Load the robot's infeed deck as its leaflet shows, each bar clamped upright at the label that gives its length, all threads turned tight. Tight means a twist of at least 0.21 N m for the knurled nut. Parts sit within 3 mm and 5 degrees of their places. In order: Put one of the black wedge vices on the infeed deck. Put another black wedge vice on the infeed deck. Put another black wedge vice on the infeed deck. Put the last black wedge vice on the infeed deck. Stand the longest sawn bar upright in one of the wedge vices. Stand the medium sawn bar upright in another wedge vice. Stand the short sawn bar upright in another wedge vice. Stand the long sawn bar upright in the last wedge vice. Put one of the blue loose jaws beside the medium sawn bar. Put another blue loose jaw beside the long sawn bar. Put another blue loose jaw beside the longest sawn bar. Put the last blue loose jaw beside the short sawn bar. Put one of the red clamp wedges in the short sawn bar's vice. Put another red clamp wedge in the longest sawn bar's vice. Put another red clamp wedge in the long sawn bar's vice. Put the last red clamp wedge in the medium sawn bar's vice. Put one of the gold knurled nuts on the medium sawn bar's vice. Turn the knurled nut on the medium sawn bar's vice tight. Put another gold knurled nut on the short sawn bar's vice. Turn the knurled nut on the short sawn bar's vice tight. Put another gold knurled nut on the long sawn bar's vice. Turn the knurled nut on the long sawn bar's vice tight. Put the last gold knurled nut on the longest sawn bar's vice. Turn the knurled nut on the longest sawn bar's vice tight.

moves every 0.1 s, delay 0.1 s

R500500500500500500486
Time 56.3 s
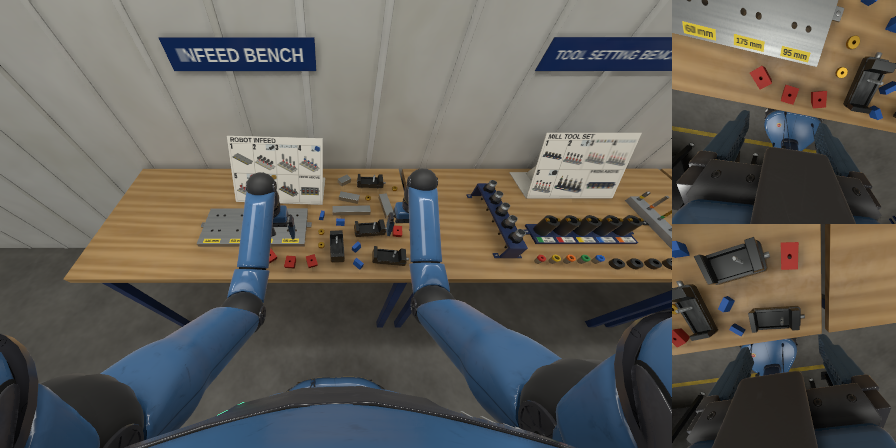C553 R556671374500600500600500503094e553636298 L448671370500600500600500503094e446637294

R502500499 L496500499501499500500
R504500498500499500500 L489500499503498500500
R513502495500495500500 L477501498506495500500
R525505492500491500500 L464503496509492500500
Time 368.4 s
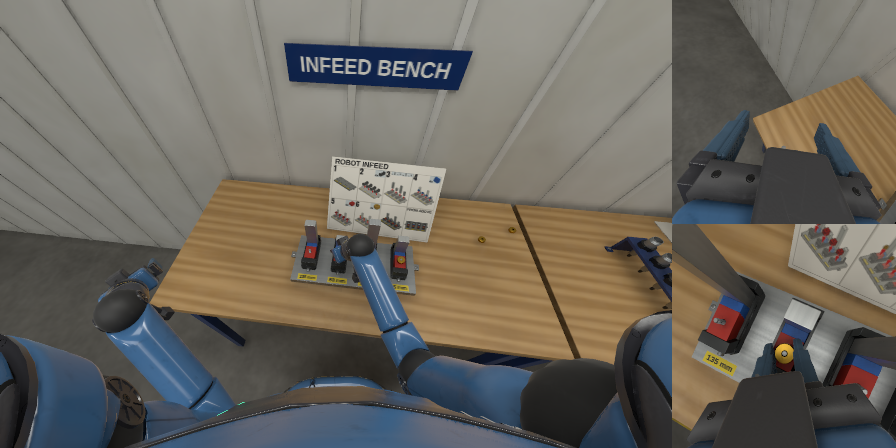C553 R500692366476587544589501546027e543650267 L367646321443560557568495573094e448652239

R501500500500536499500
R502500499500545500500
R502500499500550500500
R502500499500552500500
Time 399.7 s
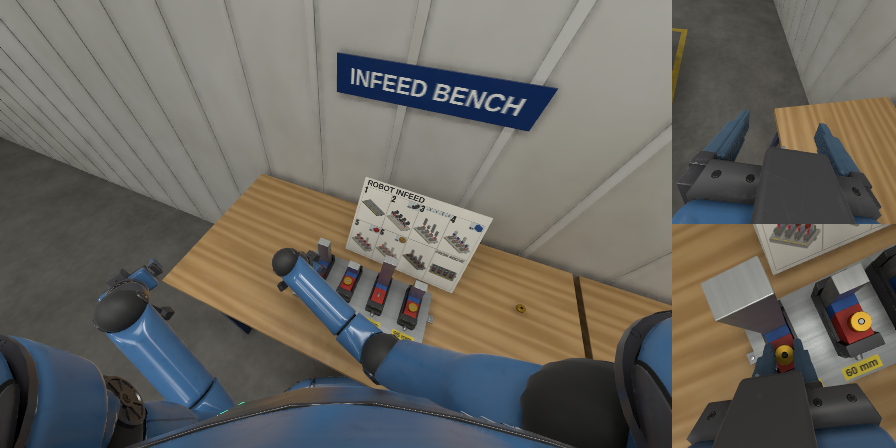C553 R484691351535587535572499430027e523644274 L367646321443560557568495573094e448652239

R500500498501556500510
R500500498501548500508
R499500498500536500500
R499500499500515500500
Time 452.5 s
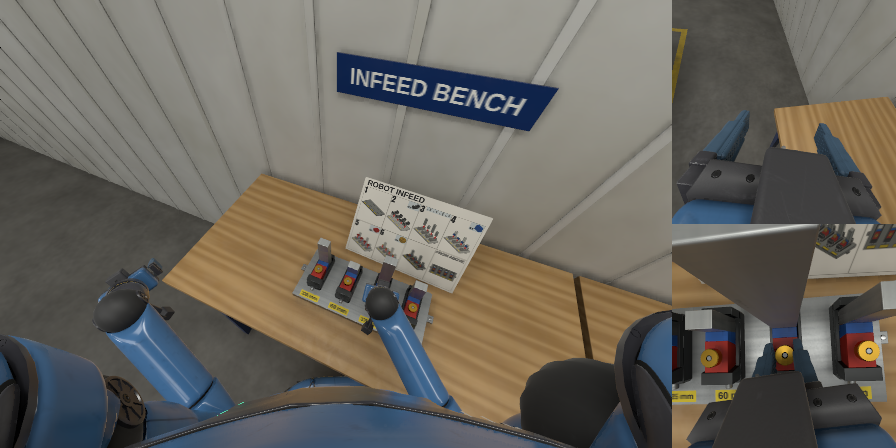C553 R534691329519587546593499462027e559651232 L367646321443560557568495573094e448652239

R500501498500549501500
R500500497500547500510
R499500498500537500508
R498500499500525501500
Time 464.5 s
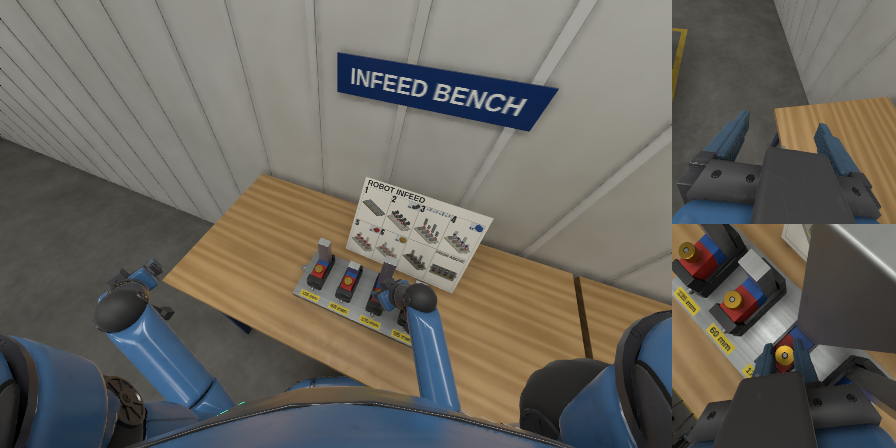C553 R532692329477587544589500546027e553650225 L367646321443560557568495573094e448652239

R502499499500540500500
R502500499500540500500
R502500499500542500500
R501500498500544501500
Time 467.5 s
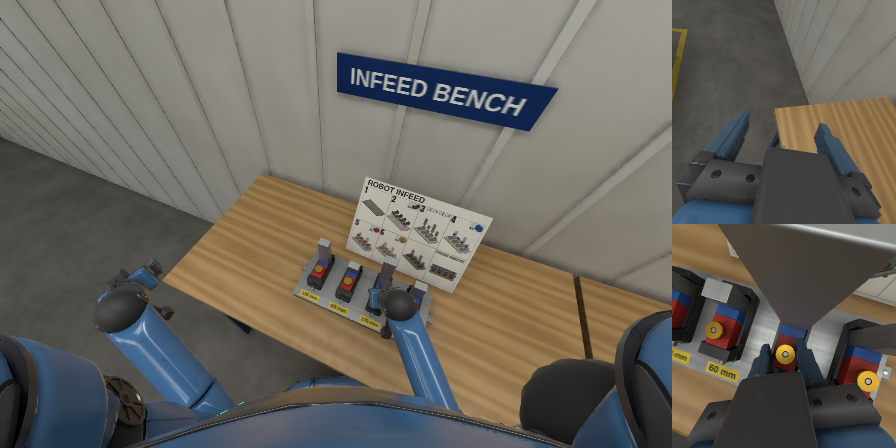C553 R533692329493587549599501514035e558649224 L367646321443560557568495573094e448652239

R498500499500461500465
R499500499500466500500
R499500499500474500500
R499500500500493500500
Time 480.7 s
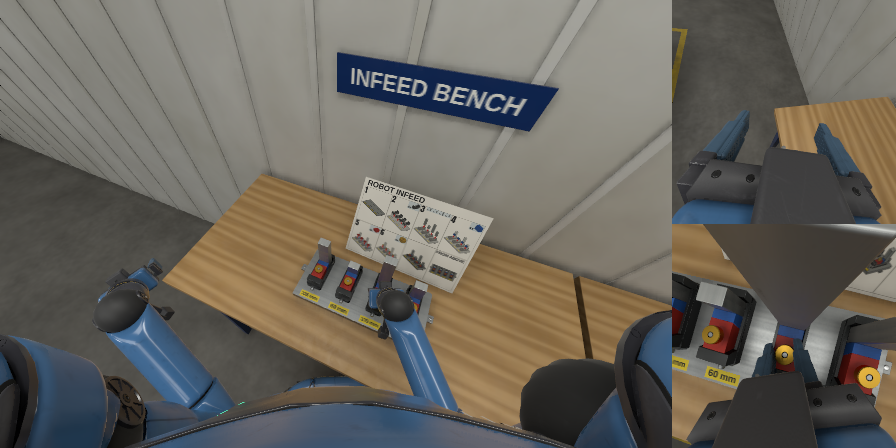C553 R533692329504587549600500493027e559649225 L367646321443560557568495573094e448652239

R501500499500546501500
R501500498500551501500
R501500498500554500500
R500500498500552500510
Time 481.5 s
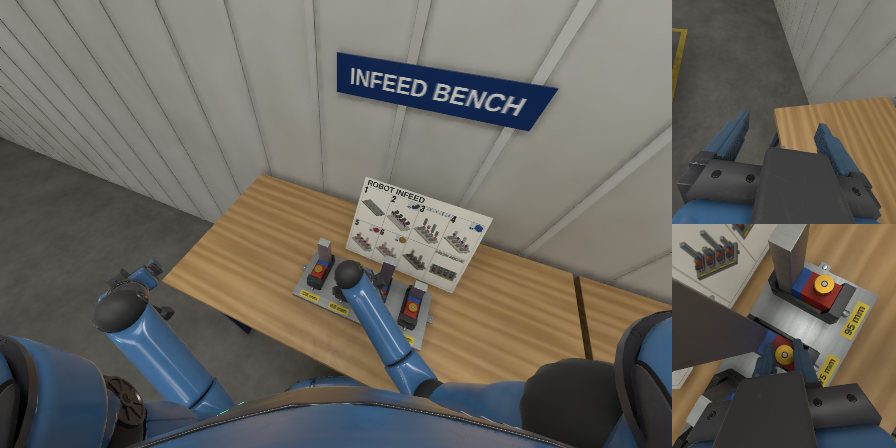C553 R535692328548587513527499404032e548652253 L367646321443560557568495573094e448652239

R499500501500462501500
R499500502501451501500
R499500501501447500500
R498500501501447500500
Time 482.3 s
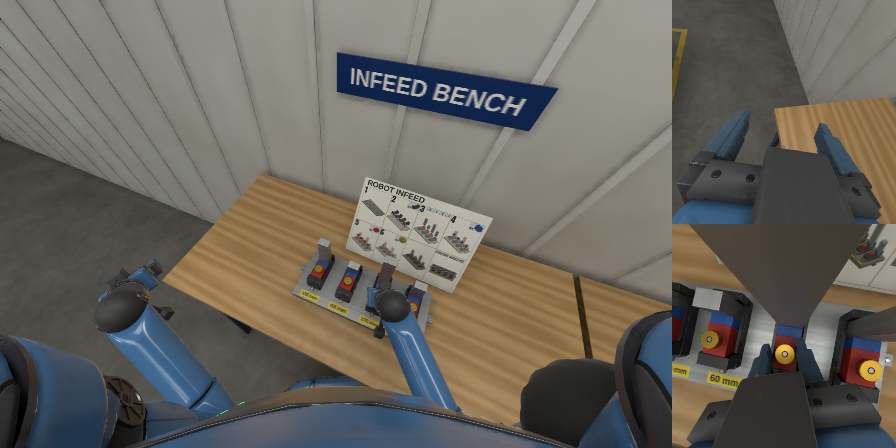C553 R533692329499587549600500501035e560649226 L367646321443560557568495573094e448652239

R498500500500462500465
R499500499501465500500
R499500499501469500500
R499499499500478500500
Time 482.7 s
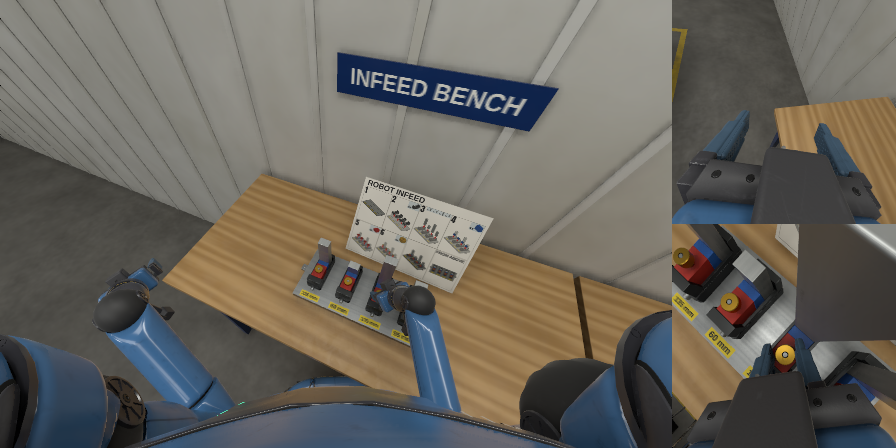C553 R532692329473586543585500552028e554649224 L367646321443560557568495573094e448652239

hold
hold
hold
hold
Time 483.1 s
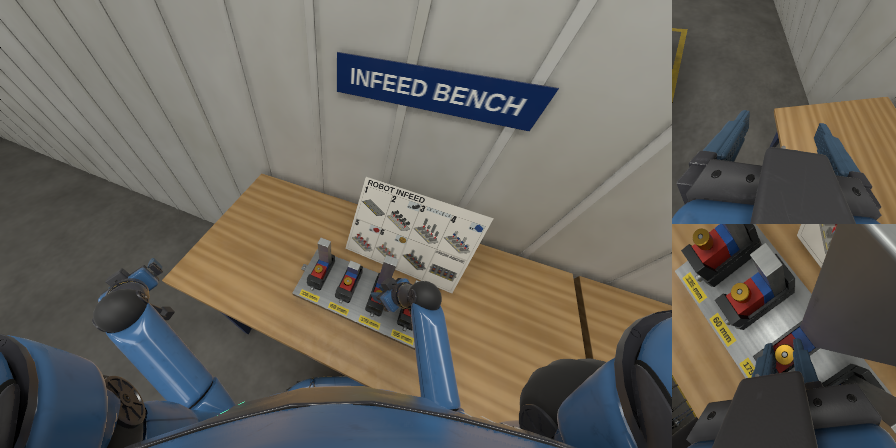C553 R532692328468587538577501564027e552650226 L367646321443560557568495573094e448652239

hold
R500500500500511500500
R501500501500523500500
R501500501500532500500
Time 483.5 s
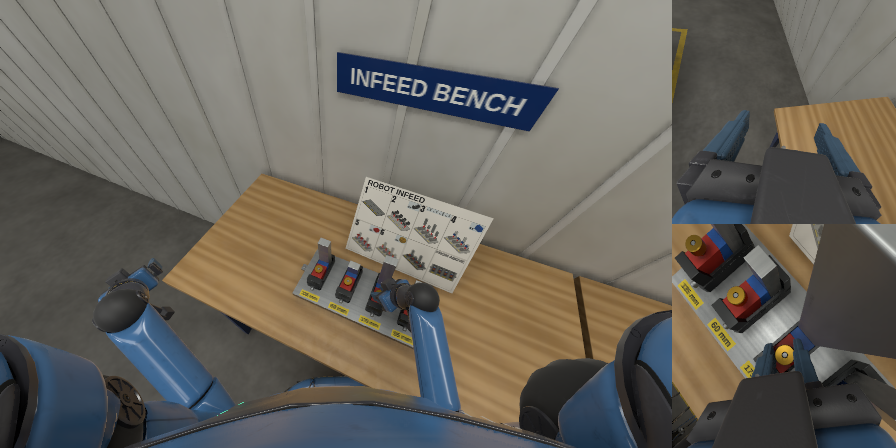C553 R532692329473587542584500554027e552650226 L367646321443560557568495573094e448652239

R502500500500536500500
R502500499499538500500
R502500499499540501500
R501500500500541501500
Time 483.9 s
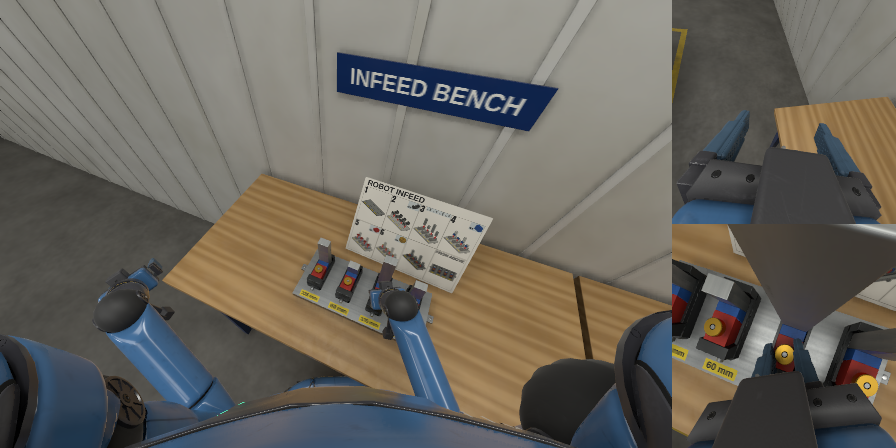C553 R533692329499587549600500503028e558649224 L367646321443560557568495573094e448652239

R501500500500543500500
R502500499499548500500
R501500498500553501500
R501500498500555501500
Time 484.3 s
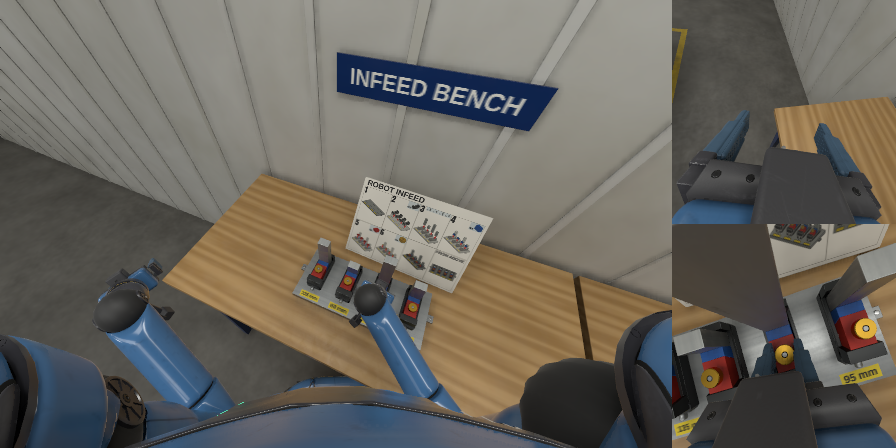C553 R534692329531587539579500438028e558651236 L367646321443560557568495573094e448652239

R500500498499548500500
R500500499500537500500
R500500499500524500500
R500499500500510501500
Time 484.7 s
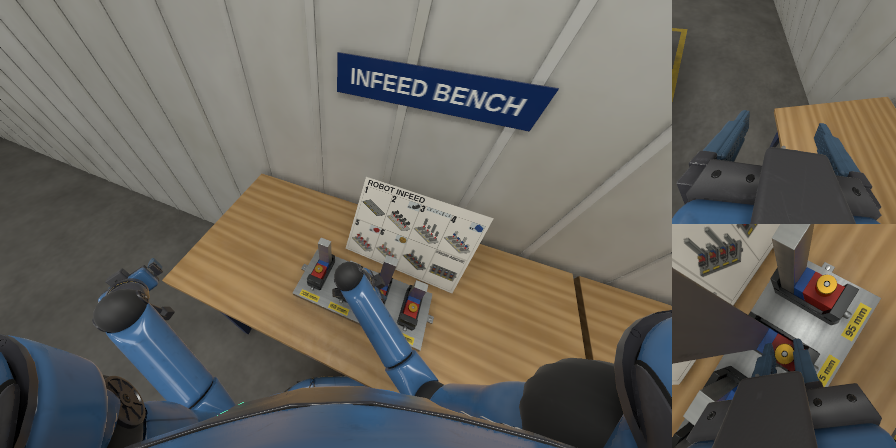C553 R535692328549586512525499403027e548652252 L367646321443560557568495573094e448652239

R500499500500502501500
hold
hold
hold
R500499500500500500510
R500499500500500500508
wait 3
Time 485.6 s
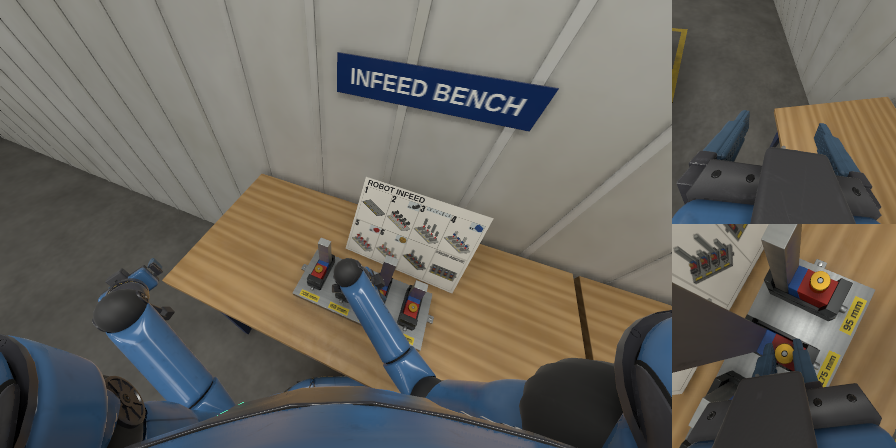C553 R534692328549587510521499402027e547652254 L367646321443560557568495573094e448652239

R500500500
R500500500500498500500
R500500500500488500500
R500500501500476501500
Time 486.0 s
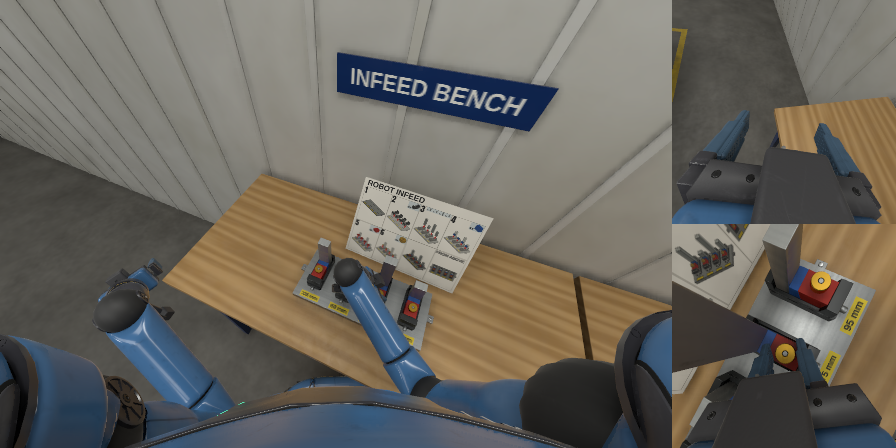C553 R534692328549587511522500402035e547652254 L367646321443560557568495573094e448652239

R500500501500462501500
R499500502500450500500
R498500501501447500500
R498500501501449500500
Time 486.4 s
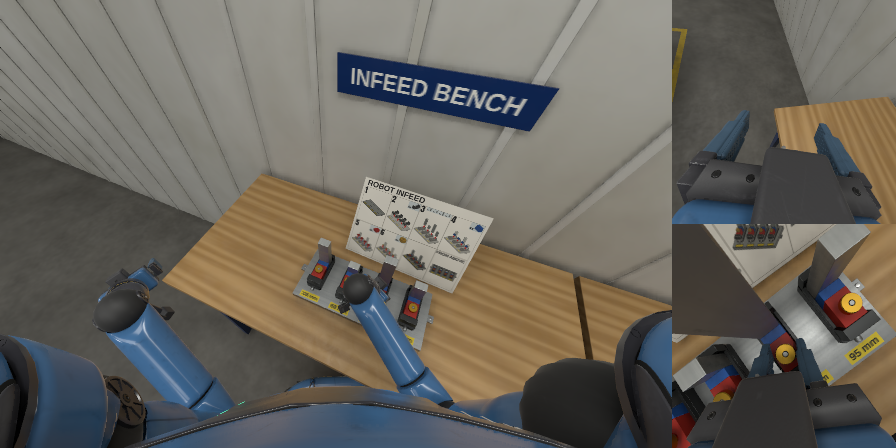C553 R534692329536587534570499428035e555652241 L367646321443560557568495573094e448652239

R498500501500453500500
R498500501500457500500
R498500501501459500500
R498499500501460500500
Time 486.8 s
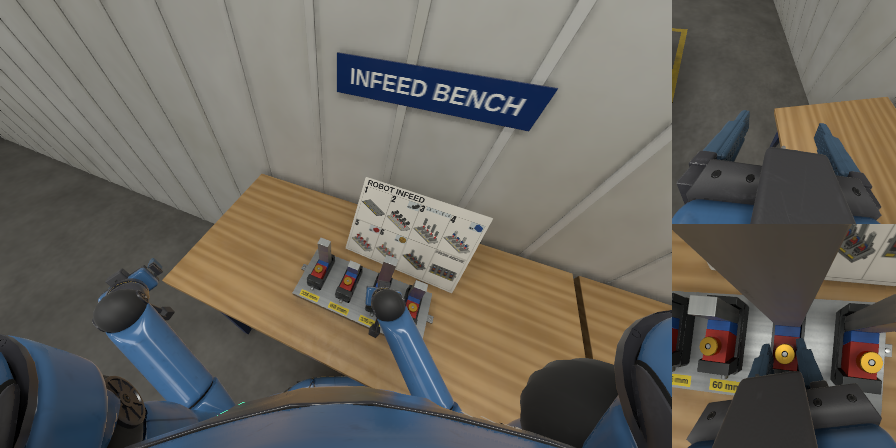C553 R533692329504587549600500492035e560650226 L367646321443560557568495573094e448652239

R498499499500461500500
R498500499500462500465
R498500499500466500500
R499500500500476500500
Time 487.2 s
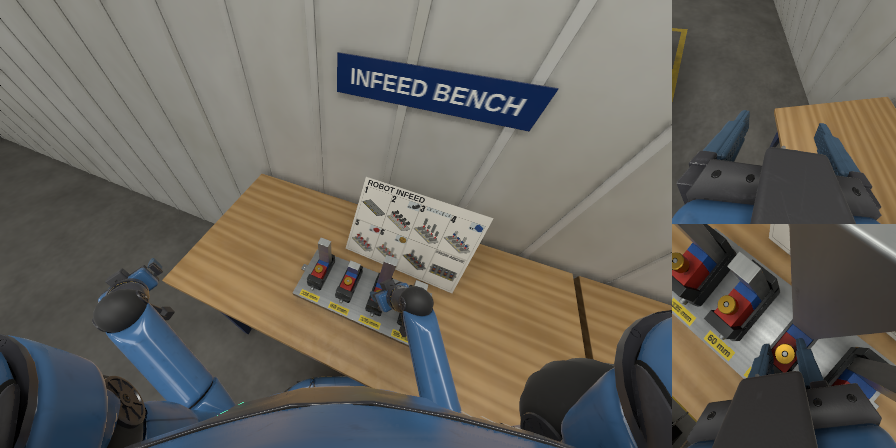C553 R532692329475587543587500549035e554649225 L367646321443560557568495573094e448652239

R500500500500498500500
R501500500500519500500
R502500500500532499500
R502500500500537500500
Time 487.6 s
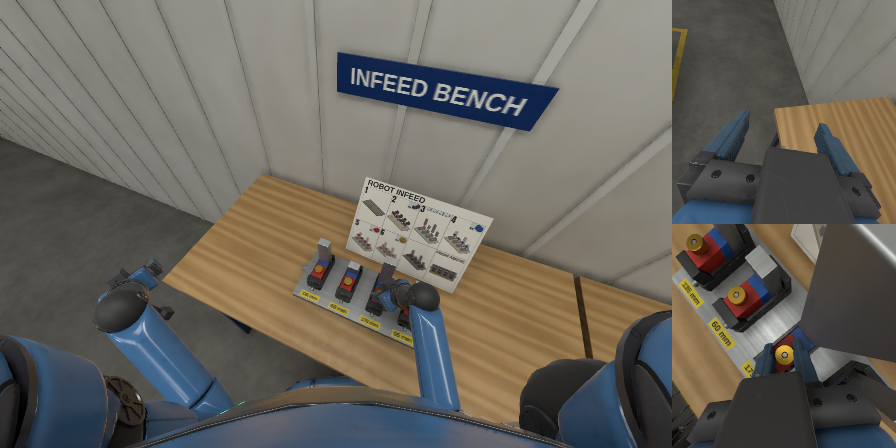C553 R532692329472587541584501555028e553650225 L367646321443560557568495573094e448652239

R502500500500539500500
R502500501500540500500
R501500501500540501500
R502500500500542501500
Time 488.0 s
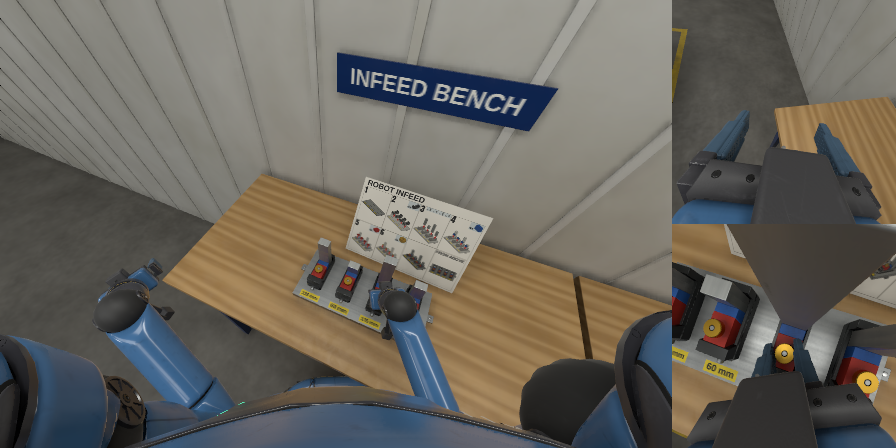C553 R533692329500587550600500500028e559649225 L367646321443560557568495573094e448652239

R502500499500546501500
R502500499500550500500
R502500498499554500500
R501500498500552501500
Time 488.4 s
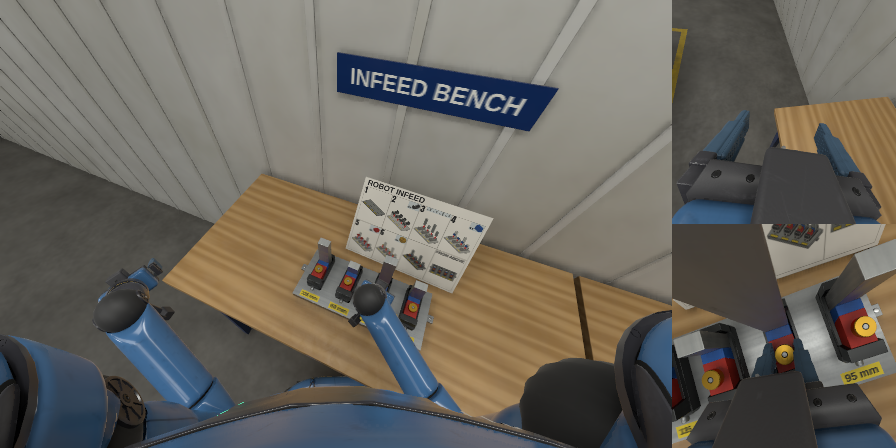C553 R534692329532586539577500437028e557652239 L367646321443560557568495573094e448652239

R500500498500542500500
R500499499500530500500
R500499500500515501500
hold
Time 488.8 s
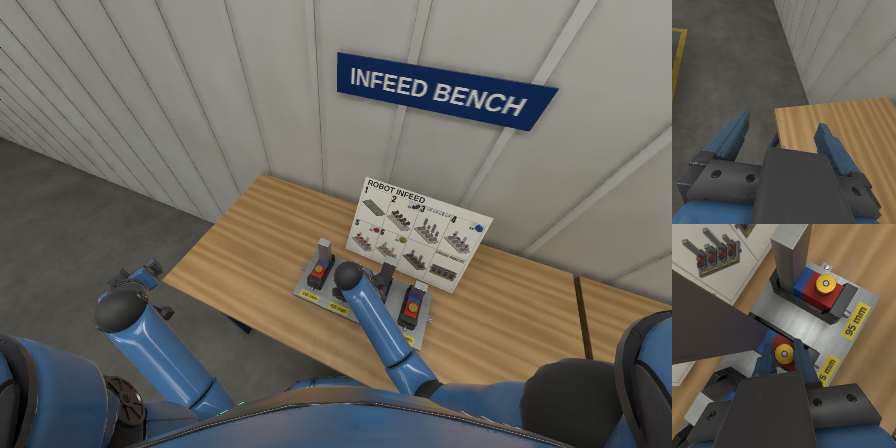C553 R535692328549586512524499403027e548652253 L367646321443560557568495573094e448652239

hold
hold
hold
R499499500500500500510
hold
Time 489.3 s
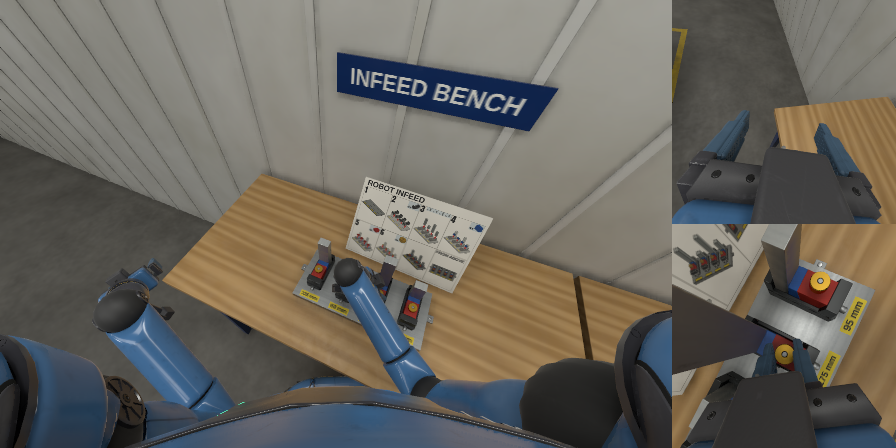C553 R535692328549587510521499402027e547652254 L367646321443560557568495573094e448652239

hold
hold
hold
hold
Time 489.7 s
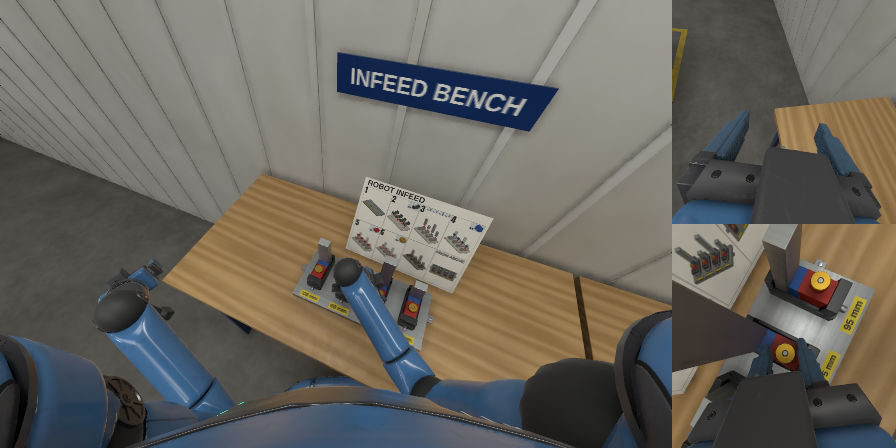C553 R534692328549587510521500402037e547652254 L367646321443560557568495573094e448652239

R500498500501499501500
R499494500502499501500
R496485500505497502500
R493475501508495503500
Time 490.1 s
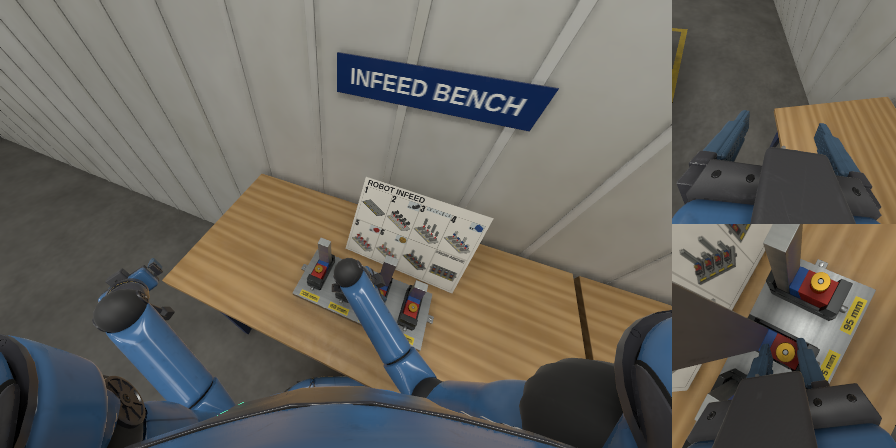C553 R534690328548587513522502403037e547652254 L367646321443560557568495573094e448652239

R491466500511493502500
R491461498512492501500
R493463497511493500500
R496468496510495499533
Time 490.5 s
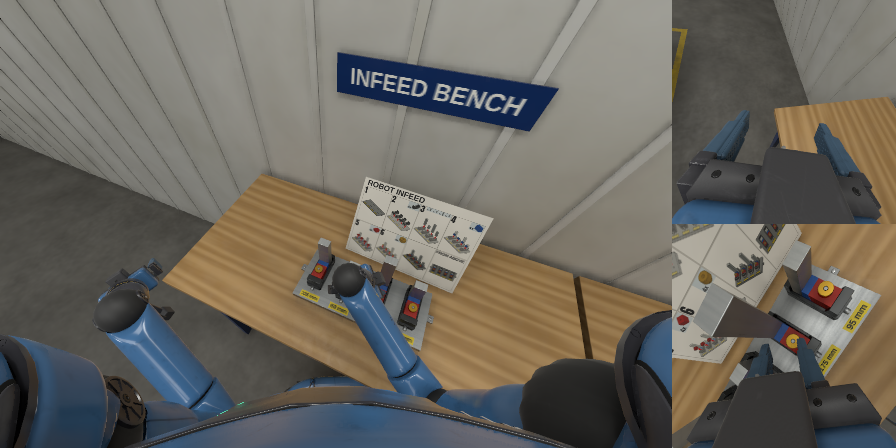C553 R530675328542585532532519407037e550652249 L367646321443560557568495573094e448652239

R498473497511495500500
R498477499511495502500
R497477499508496502500
R497477497505497501500
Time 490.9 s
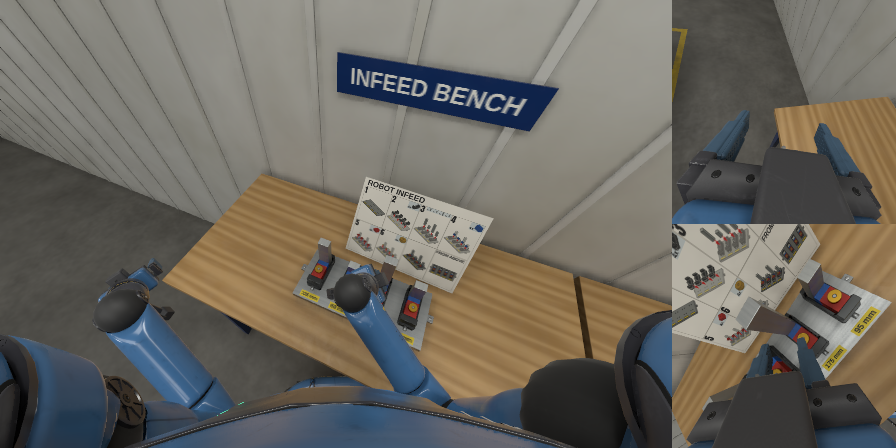C553 R529663326538579548539533414045e553652245 L367646321443560557568495573094e448652239

R498483498
R499491499
hold
hold
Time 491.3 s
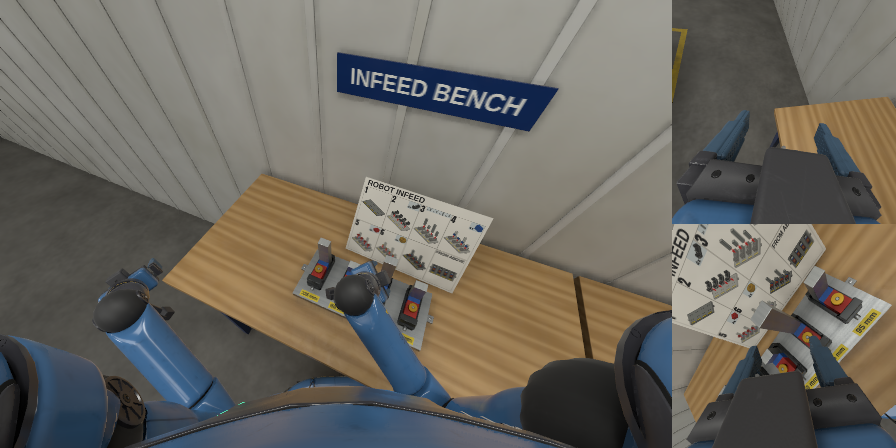C553 R528657326537578551540536416070e553652245 L367646321443560557568495573094e448652239

hold
hold
hold
hold
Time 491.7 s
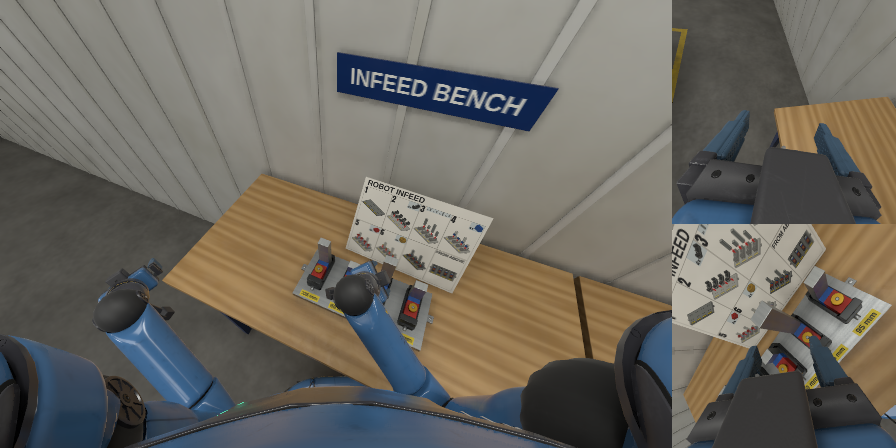C553 R528657326537578551540536416070e553652246 L367646321443560557568495573094e448652239

hold
hold
hold
hold
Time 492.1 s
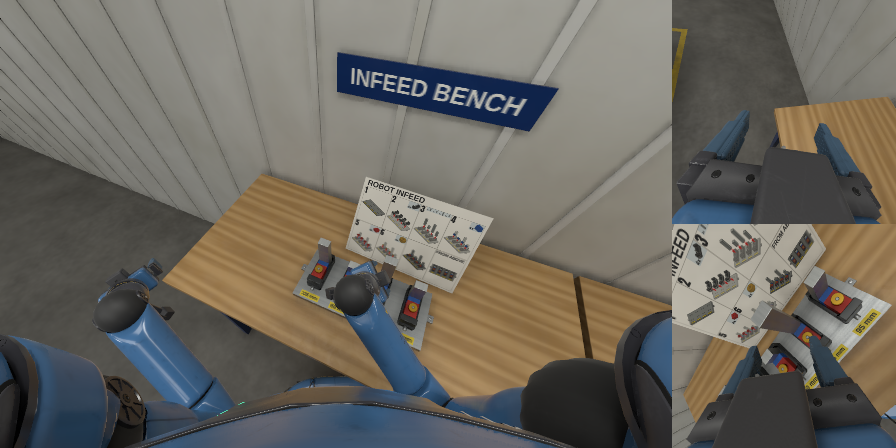C553 R528657326537578551540536416070e553652246 L367646321443560557568495573094e448652239

done
